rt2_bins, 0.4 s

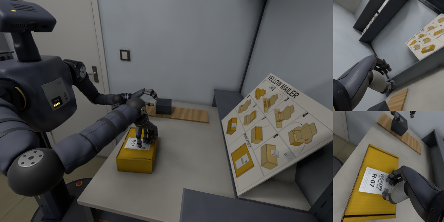R 500 -57 96, -7 -18 -98, 33 92 -19, 31, tips 15 24 124, 21 71 125, 4 69 125, -13 70 122, -27 72 109. L 512 235 174, 91 0 -42, -42 0 -91, 30, tips 15 -24 124, 21 -69 125, 4 -70 125, -13 -70 122, -28 -72 109. Base. Camera 617 -618 564, -3 88 -47, 100 5 4

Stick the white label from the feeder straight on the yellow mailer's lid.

0 128 128 128 128 128 128 172 128 128 128 129 126 129 128 128 128 128 128 128 128 128 128 129 128 128 128 128 128 174 128 128 128 128 128 128 128 128 128 128 128 128 128 128 128 128 128 128
